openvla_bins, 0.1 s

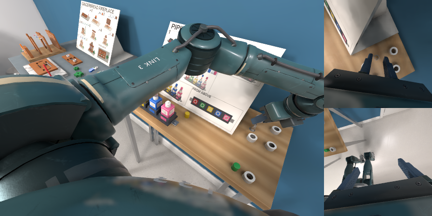R 415 208 63, 0 70 72, 75 48 -47, 110. L 340 41 483, -8 35 93, 98 -12 13, 31. Base. Camera 433, 0 -70 -72

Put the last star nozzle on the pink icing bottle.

128 128 128 128 128 128 255 128 128 128 128 128 128 72 128 128 128
